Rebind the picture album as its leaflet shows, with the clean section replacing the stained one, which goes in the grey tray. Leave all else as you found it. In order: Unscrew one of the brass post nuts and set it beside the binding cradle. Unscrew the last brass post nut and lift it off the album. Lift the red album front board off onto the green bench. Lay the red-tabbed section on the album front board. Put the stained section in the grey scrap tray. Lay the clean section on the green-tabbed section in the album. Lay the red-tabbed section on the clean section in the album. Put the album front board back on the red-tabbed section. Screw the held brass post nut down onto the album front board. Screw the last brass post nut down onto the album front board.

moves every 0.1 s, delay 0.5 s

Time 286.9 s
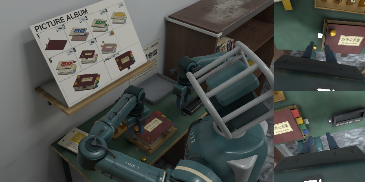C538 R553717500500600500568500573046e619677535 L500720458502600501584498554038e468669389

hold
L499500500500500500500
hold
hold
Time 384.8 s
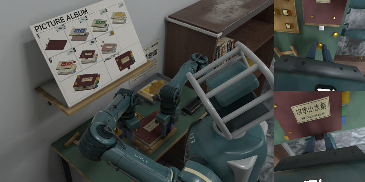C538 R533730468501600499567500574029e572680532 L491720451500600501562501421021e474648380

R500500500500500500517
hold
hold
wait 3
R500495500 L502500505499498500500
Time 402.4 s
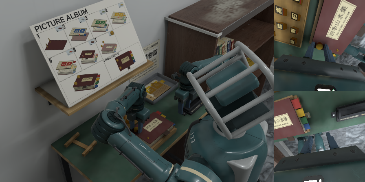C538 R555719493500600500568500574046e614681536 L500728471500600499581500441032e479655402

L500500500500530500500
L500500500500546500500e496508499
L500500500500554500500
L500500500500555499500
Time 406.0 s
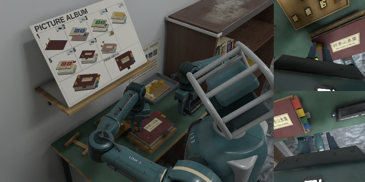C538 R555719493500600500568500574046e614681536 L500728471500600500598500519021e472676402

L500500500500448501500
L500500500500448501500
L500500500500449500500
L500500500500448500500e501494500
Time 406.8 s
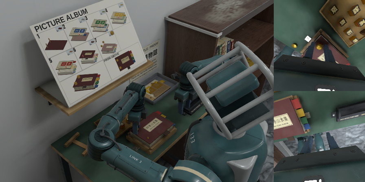C538 R555719493500600500568500574046e614681536 L500728471500600500512500599032e472674401

L500500500500449501500
L500500500500449500500e502493500
L500500500500449500500
L500500500500449500500
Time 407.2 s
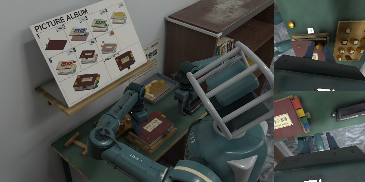C538 R555719493500600500568500574046e614681536 L500728471501600500439500579032e472672401

L500500500500449500500e502492500
L500500500500449500500
L500500500500449500500
L499500500500448501500e503491500
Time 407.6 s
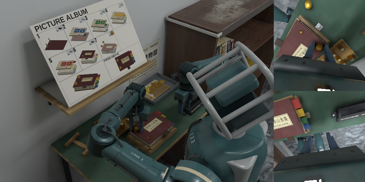C538 R555719493500600500568500574046e614681536 L500728471500600500401500515032e473669401

L500500500500449501500
L500499500500448500500
L500500500500449500500e504490500
L500500500501448500500
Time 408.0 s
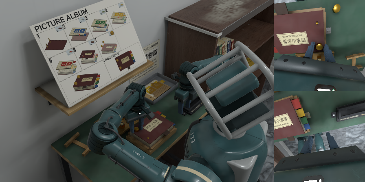C538 R555719493500600500568500574046e614681536 L500728471500600500418500442032e474666401

L500500500500449501500
L500500500500449500500e505490501
L500500500500449500500
L500499500500452500500
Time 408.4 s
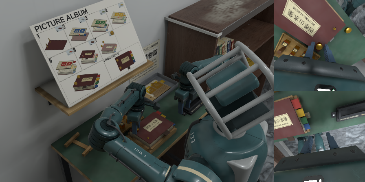C538 R555719493500600500568500574046e614681536 L500728471500600500482500402032e475663401

L500500500500470500500
hold
hold
L500500500500500500500
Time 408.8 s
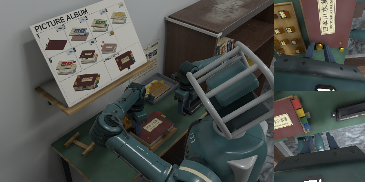C538 R555719493500600500568500574046e614681536 L500728471500600500555500417032e477658401

hold
L500500500500501500468
L500500500500505500500
L500500500500512500500e500499499
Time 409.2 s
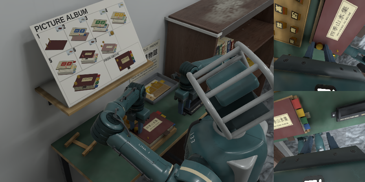C538 R555719493500600500568500574046e614681536 L500728471500600499581500442032e478656401

L500500500500529500500
L500500500500546500500
L500500500500554500500e495510499
L500500500500555500500
L500500500500555500500
L500500500500556499500e496509499
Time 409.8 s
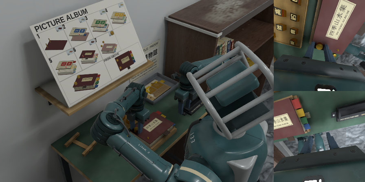C538 R555719493500600500568500574046e614681536 L500728471500600499576500435032e478656401

L500500500500555499500
L500500500500556500500
L500500499500555500500
L500500499500555500500e497507499
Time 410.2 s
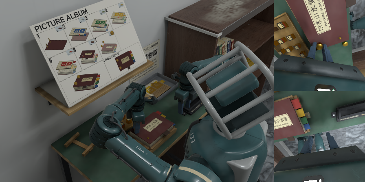C538 R555719493500600500568500574046e614681536 L500728471499600500512500401021e476660401

L500500499499556499500
L500500499499556499500
L500500499500556500500e498506500
L500500499500556500500
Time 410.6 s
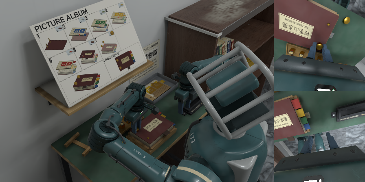C538 R555719493500600500568500574046e614681536 L500728471499600500435500424021e474665401

L500500499500555500500
L500500499500555500500e499505500
L500500499499555500500
L500500499499555500500
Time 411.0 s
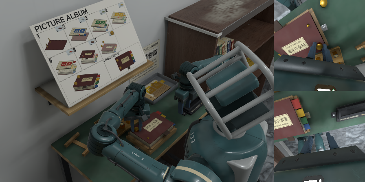C538 R555719493500600500568500574046e614681536 L500728471500600500400500496021e473669401

L500500499499556499500e499506500
L500500499500556499500
L499500500500555500500
L499500500500556500500e500505502
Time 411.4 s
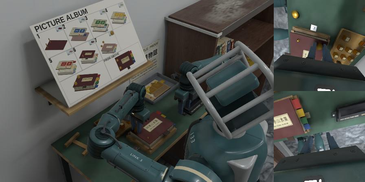C538 R555719493500600500568500574046e614681536 L500728471500600501430499571021e472671401

L500500500500555500500
L500500500500555500500e500503501
L500500500500556500500
L500500500500551500500
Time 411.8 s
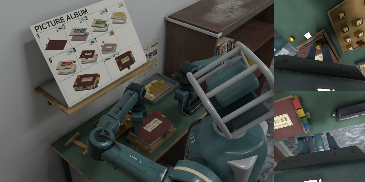C538 R555719493500600500568500574046e614681536 L500728471501600500504500600021e472674401

L500500500500533500500
hold
hold
hold
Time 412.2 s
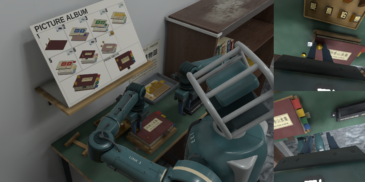C538 R555719493500600500568500574046e614681536 L500728471500600500577500564021e472676401

L500500500500495500511e501495501
L500500500500487500500
L500500500500470500500
L500500500500454500500
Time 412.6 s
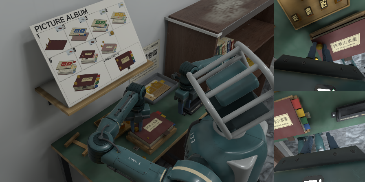C538 R555719493500600500568500574046e614681536 L500728471500600500598500520021e472678402

L500500500500446500500e501496501
L500500500500445500500
L500500500500444500500e500494498
L500500500500444500500
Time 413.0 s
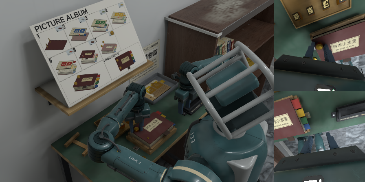C538 R555719493500600500568500574046e614681536 L500728471500600500596500528032e472677402

L500499500500445500500
L500500500500445500500e501494500
L500500500500445500500
L500500500499444501500
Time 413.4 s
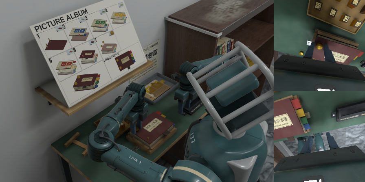C538 R555719493500600500568500574046e614681536 L500728471501600500552500586032e472676401

L500500500500444500500e502491500
L500500500500445500500
L499499500500445500500
L500500500500445500500
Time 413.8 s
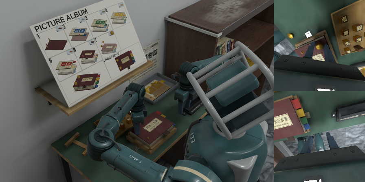C538 R555719493500600500568500574046e614681536 L500728471501600501472500596032e472673401

L500500500500445500500e502492500
L500500500500444500500
L500499500500445501500e503490500
L500500500500445500500
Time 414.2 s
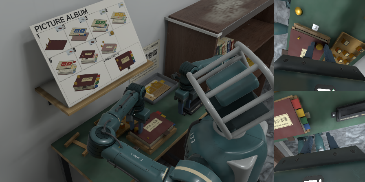C538 R555719493500600500568500574046e614681536 L500728471500600501410500544032e473670401

L500500500500445500500e503491500
L500500500500444500500
L500500500500445500500e504489500
L500500500500444500500
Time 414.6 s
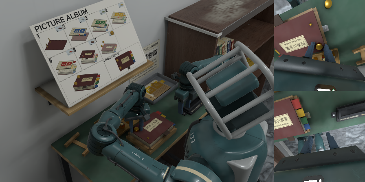C538 R555719493500600500568500574046e614681536 L500728471500600501407500464032e473667401

L500499500500445500500
L500499500500445501500e505489501
L500500500500445501500
L500500500500449500500e506488500
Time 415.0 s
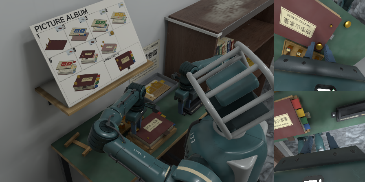C538 R555719493500600500568500574046e614681536 L500728471500600500463500407032e475664401

L499500500500468500500
L500499500500488500500
L501500500500498500500
hold
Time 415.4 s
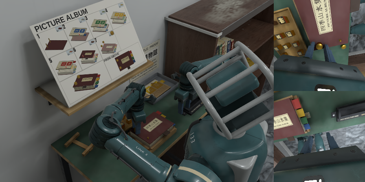C538 R555719493500600500568500574046e614681536 L500728471500600500544500410032e477659401

hold
L500500500500505500468
L500500500500513500500
L500500500500530500500
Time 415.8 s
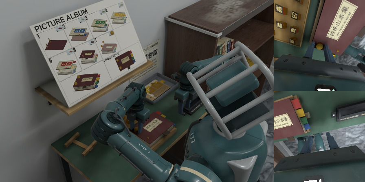C538 R555719493500600500568500574046e614681536 L500728471500600499581500442032e479656402

L500501500500546500500
L500501500500554499500e495510499
L500501500500555499500
L500501500500556500500
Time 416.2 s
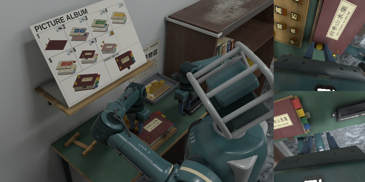C538 R555719493500600500568500574046e614681536 L500728471500600499578500438027e479656402

L500501500500555500500e496510500
L500501500500556500500
L500501500500555500500
L500501500499555499500e497508499
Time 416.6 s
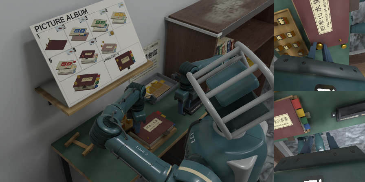C538 R555719493500600500568500574046e614681536 L500728471500600500522500402021e477660401

L500501499499553499500
L500501499500541500500
L500501499500527500500
L500501500500520500500
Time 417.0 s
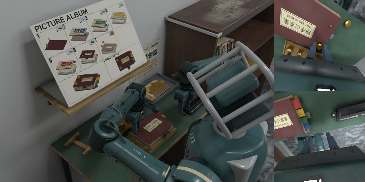C538 R555719493500600500568500574046e614681536 L500728471499600501443500418021e475664401

L500501500500518500500
L500501499500518500500
L500501499500520500500e500500500
L500501499499533500500
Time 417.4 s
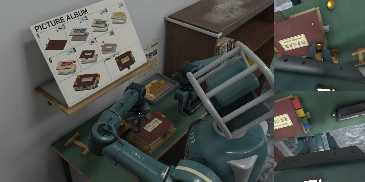C538 R555719493500600500568500574046e614681536 L500728471500600501404500472021e473668401

L500501499499547500500
L500501499500554500500e499505501
L500501500500556499500
L500501500499555499500
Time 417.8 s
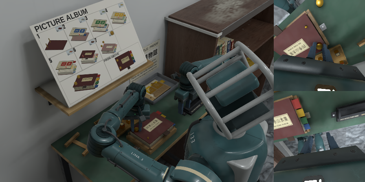C538 R555719493500600500568500574046e614681536 L500728471500600501400500499021e473669401

L500501499499552500500
L500501500500540500500e500503501
L500501500500527500500
L500500500500491500500
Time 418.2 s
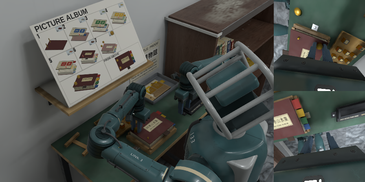C538 R555719493500600500568500574046e614681536 L500728471500600501423499564021e473671401

hold
hold
hold
hold
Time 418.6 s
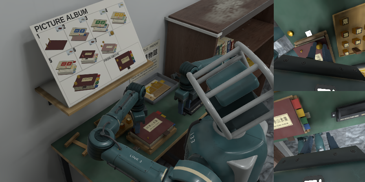C538 R555719493500600500568500574046e614681536 L500728471500600500479500598021e472673401

L500500500500506500500
L500500500500512500500
L500500500500514500500
L500500500500513500500
L500500500500509500500
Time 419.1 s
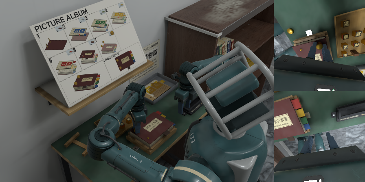C538 R555719493500600500568500574046e614681536 L500728471500600500467500595021e472673401

hold
hold
L500500500500501500517
hold
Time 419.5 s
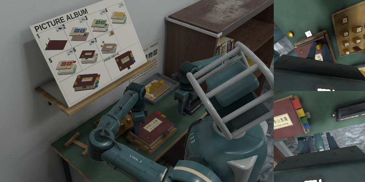C538 R555719493500600500568500574046e614681536 L500728471500600500480500598021e472674401

hold
hold
L500499500
L500492500
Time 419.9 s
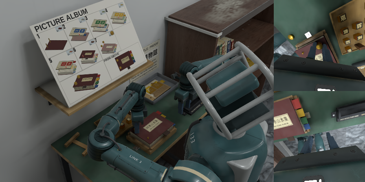C538 R555719493500600500568500574046e614681536 L500728471500600500487500599021e472674401

L500485500500499500500
L500484497500496500500
L500487493500492500500
L501491484500481500500
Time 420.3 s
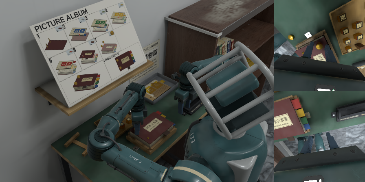C538 R555719493500600500568500574046e614681536 L500728471500600500488500599038e472674401

L502497475501470500500e491492478
L503504467501463500500e489493472
L506512463500460500500e489498471
L511523461499459500500e490503473
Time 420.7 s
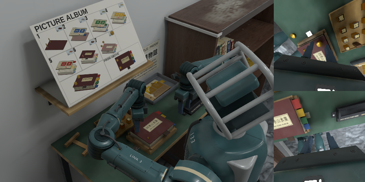C538 R555719493500600500568500574046e614681536 L500723470500600500486500599038e472672401

L515530461499461499500e492507477
L514529468499468499500
L511522477499476500500
L506511489499487500500
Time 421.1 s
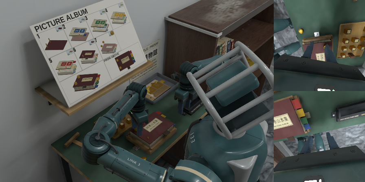C538 R555719493500600500568500574046e614681536 L501721461500600502448498586038e469669392

L502503497
hold
hold
L500506500
